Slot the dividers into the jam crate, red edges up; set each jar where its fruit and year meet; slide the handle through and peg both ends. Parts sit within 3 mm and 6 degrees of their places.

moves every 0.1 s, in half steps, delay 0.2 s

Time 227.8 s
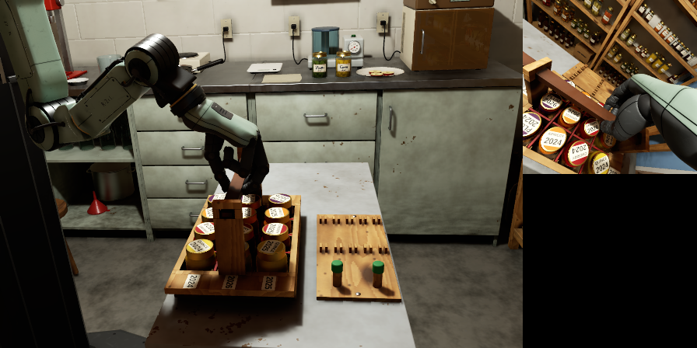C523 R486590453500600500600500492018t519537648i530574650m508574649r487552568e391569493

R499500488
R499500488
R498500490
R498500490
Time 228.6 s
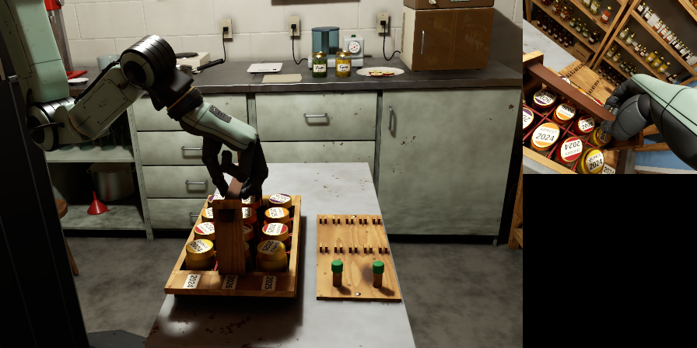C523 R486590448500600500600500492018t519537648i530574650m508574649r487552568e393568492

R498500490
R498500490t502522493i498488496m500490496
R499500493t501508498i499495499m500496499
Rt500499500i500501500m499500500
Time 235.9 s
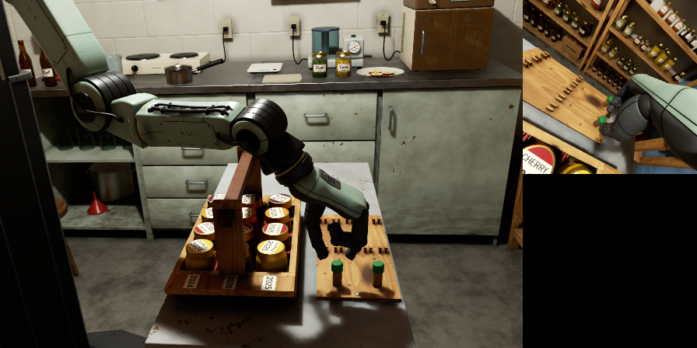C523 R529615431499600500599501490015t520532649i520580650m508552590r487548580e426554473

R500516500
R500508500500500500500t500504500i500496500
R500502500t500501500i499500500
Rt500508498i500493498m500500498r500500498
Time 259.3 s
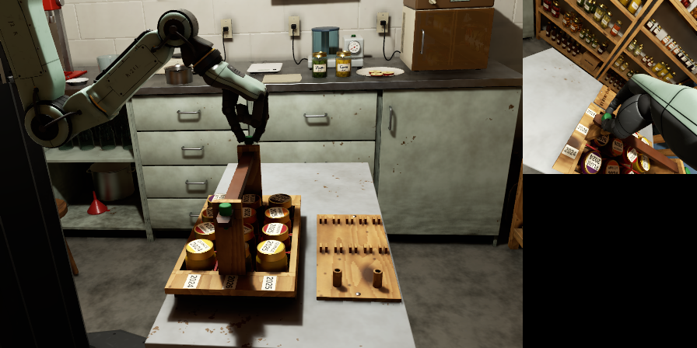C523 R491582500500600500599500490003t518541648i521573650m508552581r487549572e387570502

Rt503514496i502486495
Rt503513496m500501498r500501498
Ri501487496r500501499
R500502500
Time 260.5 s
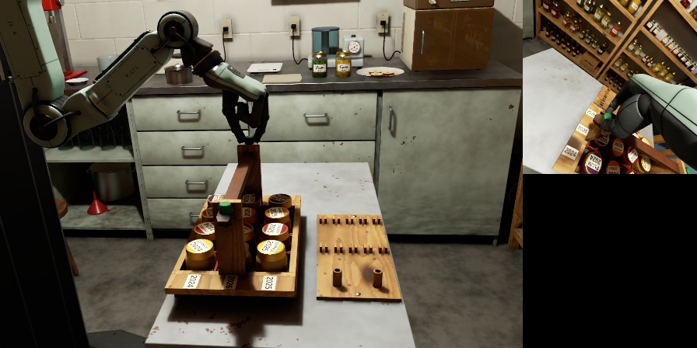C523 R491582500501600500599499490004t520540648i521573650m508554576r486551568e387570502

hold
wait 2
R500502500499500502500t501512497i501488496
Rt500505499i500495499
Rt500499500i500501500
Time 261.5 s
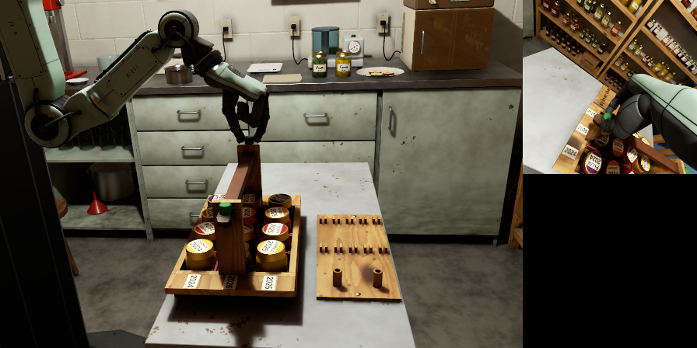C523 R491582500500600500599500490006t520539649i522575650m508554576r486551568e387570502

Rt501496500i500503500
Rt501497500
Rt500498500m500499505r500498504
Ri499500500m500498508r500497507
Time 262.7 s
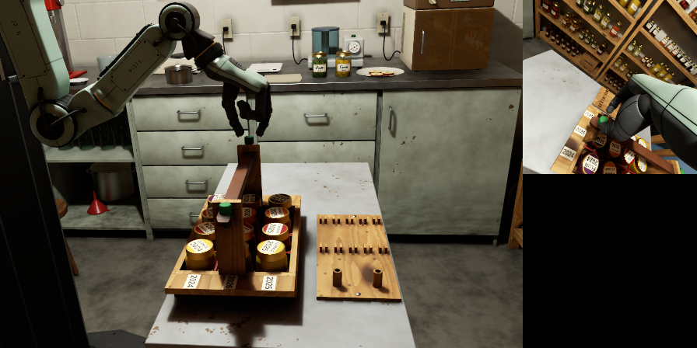C523 R493577500500600500599500490012t520534649i521578650m508553589r486548579e392569501

R515514497
R505520498
R500522500
R497528501
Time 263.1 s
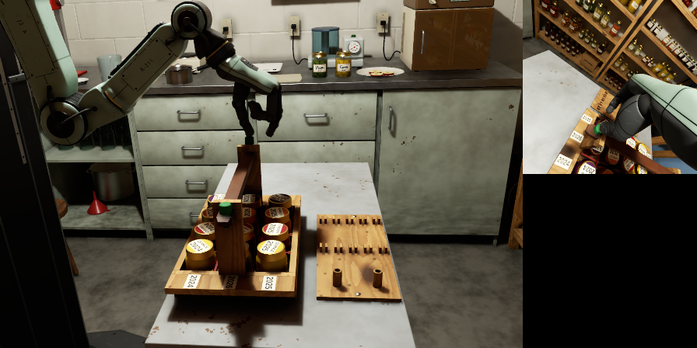C523 R497579499499600500599501490012t520535648i521578650m508553589r486548580e396568501

R500530500
R500526500
R499526502
hold
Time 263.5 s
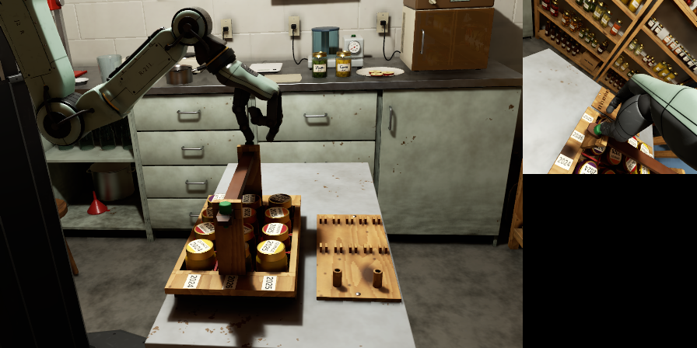C523 R497581499499600500599501490012t519534648i521578650m508553589r486548580e394569501

Rt501499501
hold
hold
R500512500t502496502i499502500
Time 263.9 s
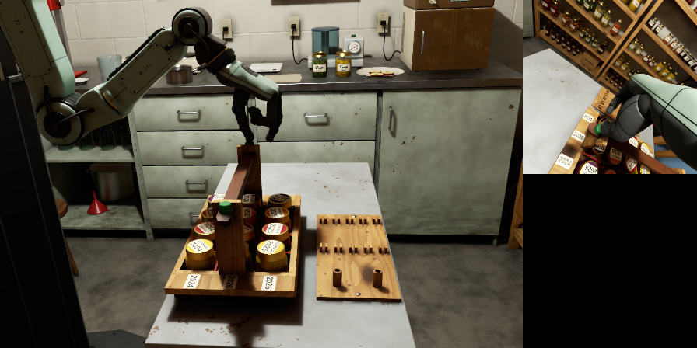C523 R497582499498600500599502490011t518535648i521578650m508553589r486548580e395569501

R500496500
R497466505t502491501i499505499
R492432511t501498500i500500499
R484420525499500497500t500499499i500503500
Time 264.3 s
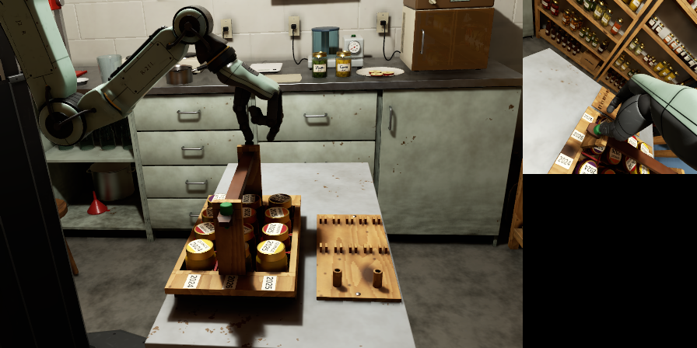C523 R497580499498600500599502490015t520532650i520579650m508553589r486548580e395569501

R477426538t499501499i500501500
R477442538t499497499i499505500
R480458533t499499500i499502500
R488472523t500496500i500504500
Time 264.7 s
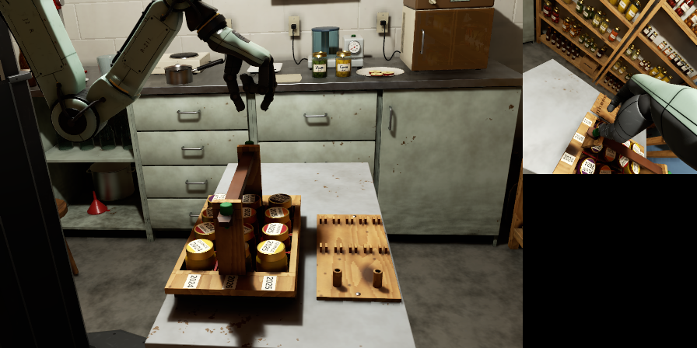C523 R493564505500600500599500490019t520530649i520582650m508553589r486548580e401567502

R492482514t500494500i500506500
R494492506t500491500i500509500
Rt500489500i499511500
Rt500489500i500511500
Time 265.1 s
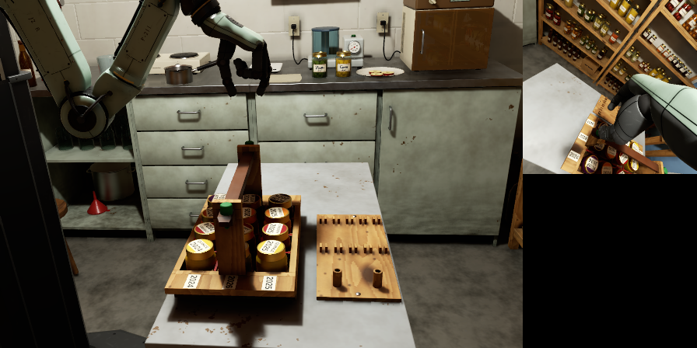C523 R490558510499600500599501490030t519523649i520590650m508553589r486548580e405566504

hold
hold
Ri500501500
hold
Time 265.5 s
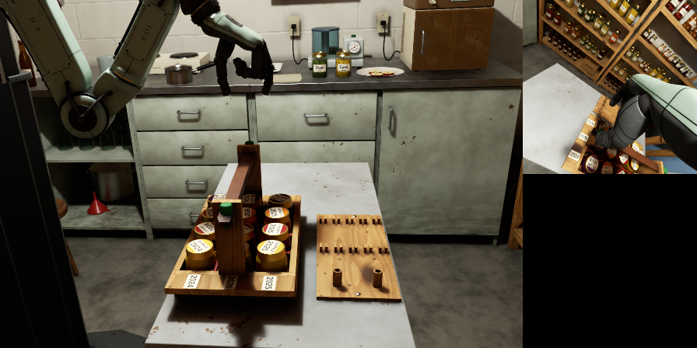C523 R490558510499600500599501490045t519513649i520600650m508553589r486548580e405566504

hold
hold
hold
hold
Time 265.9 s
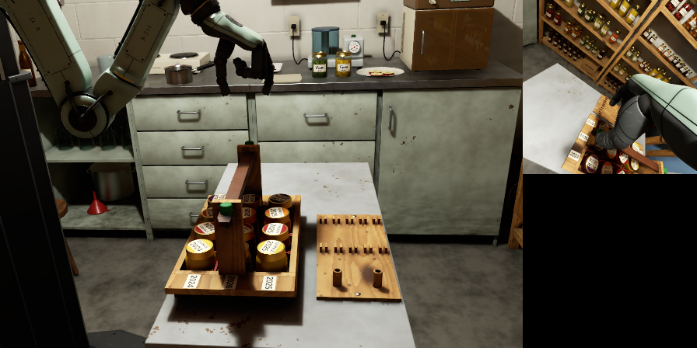C523 R490558510499600500599501490046t519512649i520601650m508553589r486548580e405566504

hold
hold
hold
hold
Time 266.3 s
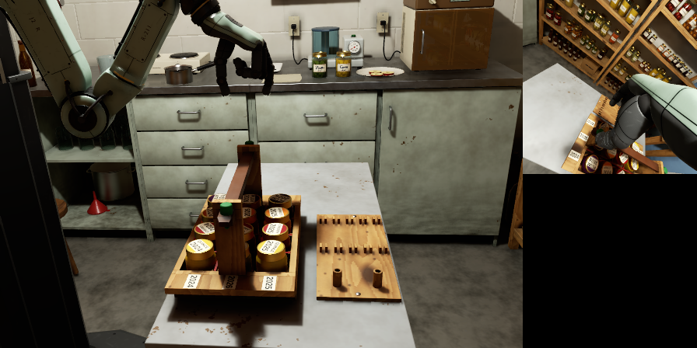C523 R490558510499600500599501490046t519512649i520601650m508553589r486548580e405566504

done
